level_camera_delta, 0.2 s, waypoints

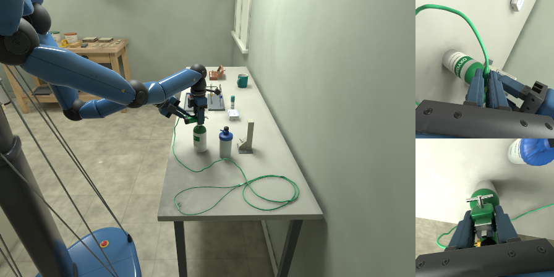R -41 550 1072, 0 100 0, 40 0 -92, 36. L -104 538 1090, 72 64 27, 59 -77 26, 11. Base. Camera 715, 0 52 85, 100 0 0

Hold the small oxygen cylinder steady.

R497498506501506500464 L504501490501502497489 B500500500
